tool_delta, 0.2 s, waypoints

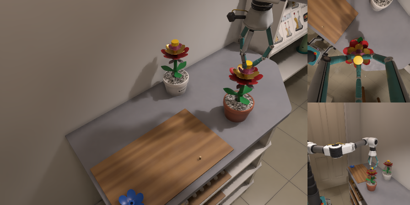R 290 538 696, 0 100 0, 67 0 74, 25, tips 0 -20 199, 15 9 198, -17 10 198. Base. Camera 1593, -6 71 70, 100 8 0

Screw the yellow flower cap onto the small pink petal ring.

R499500501500500568485t500508498i487495495m510493496 B500500500
